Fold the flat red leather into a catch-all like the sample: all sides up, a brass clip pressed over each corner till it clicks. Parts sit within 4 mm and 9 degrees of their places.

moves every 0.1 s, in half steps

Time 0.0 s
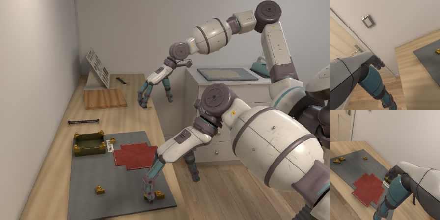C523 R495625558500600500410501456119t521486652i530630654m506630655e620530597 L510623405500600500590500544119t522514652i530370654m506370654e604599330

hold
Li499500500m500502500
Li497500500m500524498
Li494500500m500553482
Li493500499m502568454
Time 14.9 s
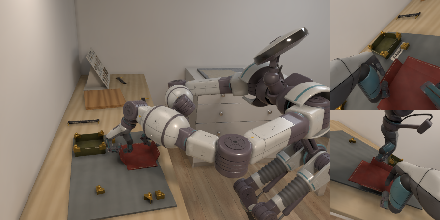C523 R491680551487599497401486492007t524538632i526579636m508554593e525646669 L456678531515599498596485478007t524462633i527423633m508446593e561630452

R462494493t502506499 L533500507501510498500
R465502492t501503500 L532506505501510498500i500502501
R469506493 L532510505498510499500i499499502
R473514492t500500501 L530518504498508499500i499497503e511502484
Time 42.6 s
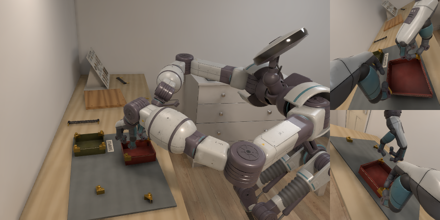C523 R484676561499600494422495437000t524541633i527569636m509555583e534611692 L462667528501600500566500425013t524466633i526418635m509446593e568631443

Rm500501497
hold
hold
hold
R503506503496500505500
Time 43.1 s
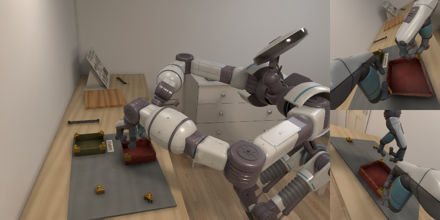C523 R484675561499600494422495437000t524541633i527569636m509556580e534610692 L462667528501600500566500425013t524466633i526418635m509446593e568631443

R505512505493500510500t500504498i500497498e513510518
R505512505493500509500t500501500i500499500
Rt500499500i501500500
R500500500i500500499
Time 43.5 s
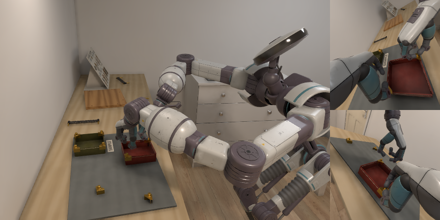C523 R484677561494599490423489438001t524541633i527570637m509556580e536612695 L462667528500600500566500425013t524466633i526418635m509446593e568632443

Rt500498500i500500499
Ri499501500
Rt501497500i500503500
Rt500494500i499509500m500499504
Rt501492500i499513499m500499507
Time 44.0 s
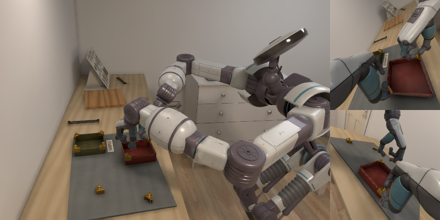C523 R484677561494599490423489438006t524537633i527573636m509556581e536612695 L462667528500600500566500425013t524466633i526418635m509446593e568632443

Rt500495500i499509499m500500507
Rt500499500m500500507
Rt500502500m500500506
Ri500499500m500499505
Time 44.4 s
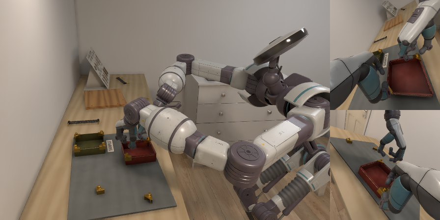C523 R484677561494599490423489438014t524533633i526582635m509555590e536612695 L462667528501600500566500425013t524466633i526418635m509446593e568632443

hold
hold
R500486500500502500500 L495502482500488500500
R498472501501504498500 L488504461500476500500
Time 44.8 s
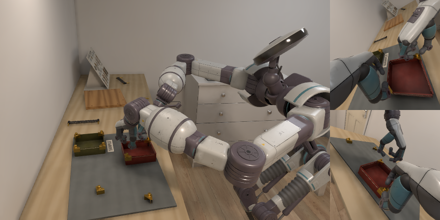C523 R484676561494599490422489438013t524535633i526582635m509554592e536612695 L462667527501600500568500427013t524466633i526418635m509446593e569632442

R482464513503506497500 L483506437500466500500
R465468527503508497500 L479508421500458500500
R451476540503510497500e508482509 L475510412500450500500e528492468
R446484545504510495500 L472510409500448500500e527488470
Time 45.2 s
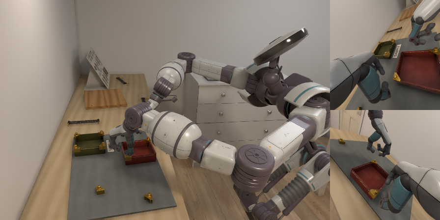C523 R480670565495600492419491441013t524535633i526582635m509554592e537609696 L459668515501600501584500445013t524466633i526418635m509446593e574631436

R443488546505510495500 L473508407500448500500e524488474
R443492548505510495500 L473510405499448502500e521492477
R443496546503510497500 L473512405498446501500e515494484
R443496548503510497500 L471510404498446501500e512494489
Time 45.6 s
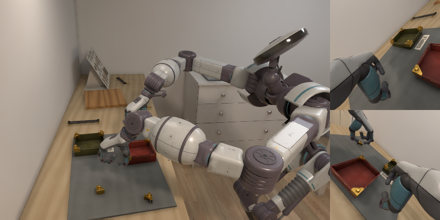C523 R466668575499600495415496448013t524535633i526582635m509554592e538607697 L453671493501600502599500484013t524466633i526418635m509446593e578629432

R445498549503508497500 L471510404500446500500e506496493
R443498548503508497500 L473512407500448500500e503496497
R448500543503510497500 L475514412498452501500e500498500
R454500539503508497500 L476514423498456501500e497498503
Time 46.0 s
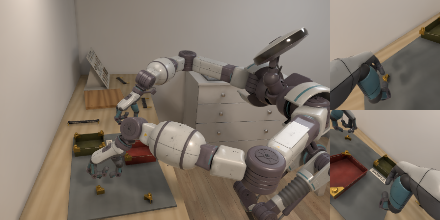C523 R455668585501600497412500453013t524535633i526582635m509554592e538607697 L448673474500600503598499520013t524466633i526418635m509446593e579628431

R464502531503506497500 L482512439498466501500
R473502523502504499500 L487510457498476499500
R484500512 L493504479498486499500
L498502493
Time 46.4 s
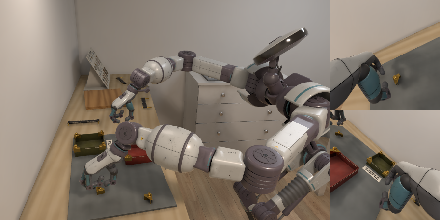C523 R449668589503600498410502456013t524535633i526582635m509554592e538607696 L445675464500600502592499539013t524466633i526418635m509446593e578629432

hold
hold
L494506515
L487514530
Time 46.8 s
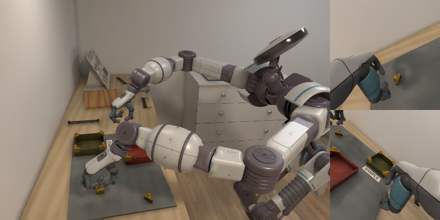C523 R449668589503600499410502456013t524535633i526582635m509554592e538607696 L445675465500600502592499539013t524466633i526418635m509446593e578629433

R500502500 L485520537499502502500
L487520532
L492518521
L495518511
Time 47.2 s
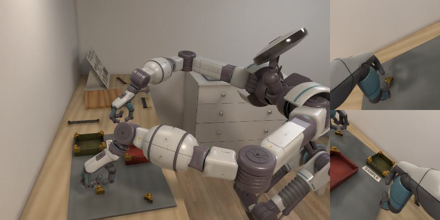C523 R449669590503600499410502456013t524535633i526582635m509554592e538607696 L442679472499600502592500538013t524466633i526418635m509446593e574631436

L497514503
L499510502
L500504500
hold
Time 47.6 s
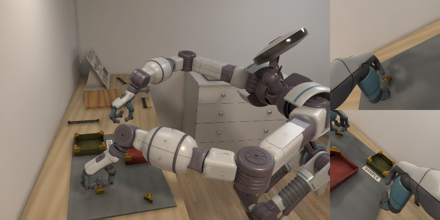C523 R449668589503600499410502456013t524535633i526582635m509554592e538607696 L441681472499600502592500538013t524466633i526418635m509446593e574632436

Lt500499500i500501500
Lt500496500i500505500
hold
Lt500496500i500505501
Li500505501
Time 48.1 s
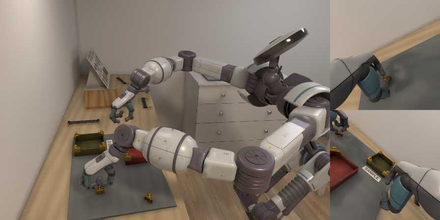C523 R449668589503600499410502456013t524535633i526582635m509554592e538607696 L441681472499600502592500538007t524462633i526423635m509446593e574632436

Li500505500
Lt500498500i501506500
Lt500497500i501506500
Lt500496500i501505500
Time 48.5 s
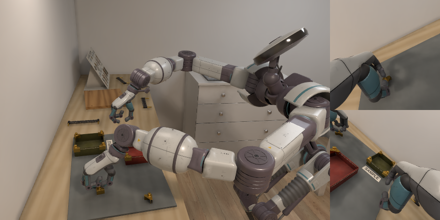C523 R449668589503600499410502456013t524535633i526582635m509554592e538607696 L441681472499600502592500538003t524460634i527428636m509446593e574632436

Lt500496500i501506500
Lt500499499i500502499
Lt500498498i500503498m500500498
Lt501495497i501504496m500501496
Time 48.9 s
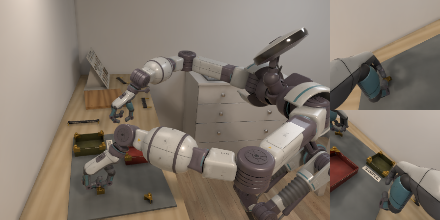C523 R449668590503600499410502456013t524535633i526582635m509554592e538607696 L442681472499600502592500538000t524459634i527431636m509446593e574632436

Li501505497
Lt501493498i501506497m500500496
Lm500500496
Lt501495498m500500496
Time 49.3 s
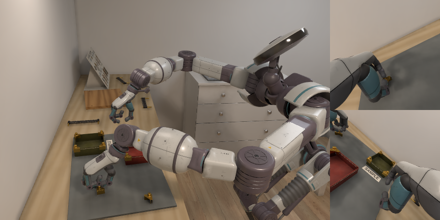C523 R449668589503600499410502456013t524535633i526582635m509554592e538607696 L442681472499600502592500538000t524458633i527431636m509446587e574632436

Lt501497499i501504498m500500496
Lm500500496
L501498502498502499500t500497499m500499498
R500500500500502500500 L502486513498512499500e503490497
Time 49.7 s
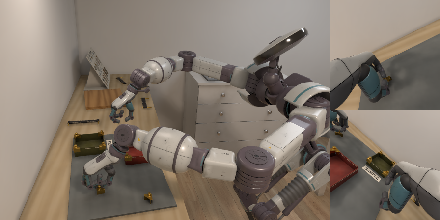C523 R449668589503600499410502456013t524535633i526582635m509554592e538607696 L442681472499600501593500538000t524458633i528431636m509446583e574632436

R501500498 L504472530500524500500e504484495
L509464557500538500500e501484496
R502500499502502501500 L514468581500550500500e498492501
L516470598500556500500e494494507
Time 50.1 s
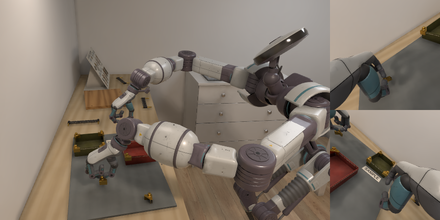C523 R449669589503600499410502457013t524535633i526582635m509554592e537607696 L443676482499600500599501514000t524458633i528431636m509445583e574630436

R501500498 L515472606502560501500t501496498m500500499e488496513
L517474609502562499500t501495498i501505497m500499498e482500520
L516476611502562499500i501506497m500499497e475504528
L516480611502560499500t501494498m500499497e472504534
